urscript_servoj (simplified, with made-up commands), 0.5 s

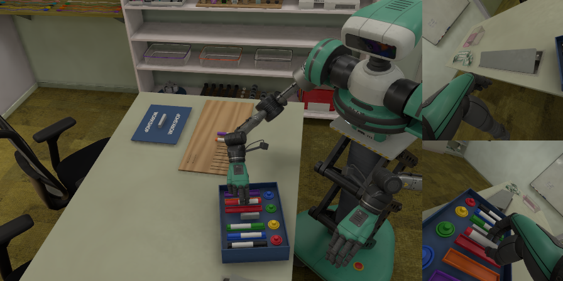R joints 35 32 -27 95 63 -62 -29, 558 -114 103, 12 17 -98, 59 78 21, 11, tips 15 34 124, 24 60 125, 6 61 125, -10 43 56, -22 41 51. L joints 71 68 -56 109 61 -72 39, 552 294 246, 1 0 -100, -100 0 -1, 96, tips 15 12 123, 21 -106 124, 4 -106 125, -13 -107 122, -28 -104 102. Torso joints 248. Base. Camera 1216 642 1196, -45 -63 -63, -78 62 -6
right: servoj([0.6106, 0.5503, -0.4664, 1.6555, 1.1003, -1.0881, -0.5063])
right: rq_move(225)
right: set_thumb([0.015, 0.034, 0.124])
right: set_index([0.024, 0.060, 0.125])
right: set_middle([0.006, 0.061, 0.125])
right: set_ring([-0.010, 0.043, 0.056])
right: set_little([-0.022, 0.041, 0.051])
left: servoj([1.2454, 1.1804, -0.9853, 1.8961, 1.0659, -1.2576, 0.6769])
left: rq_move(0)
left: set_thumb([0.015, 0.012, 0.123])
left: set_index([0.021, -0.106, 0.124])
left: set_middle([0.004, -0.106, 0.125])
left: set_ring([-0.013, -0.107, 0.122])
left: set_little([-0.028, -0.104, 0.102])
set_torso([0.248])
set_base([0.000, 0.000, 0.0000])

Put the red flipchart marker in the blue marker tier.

right: servoj([0.5847, 0.5452, -0.4699, 1.6363, 1.0892, -1.0513, -0.5254])
right: rq_move(255)
right: set_thumb([0.017, 0.048, 0.119])
right: set_index([0.023, 0.054, 0.123])
right: set_middle([0.006, 0.054, 0.122])
right: set_ring([-0.010, 0.044, 0.055])
right: set_little([-0.021, 0.041, 0.052])
set_base([0.000, 0.000, 0.0002])
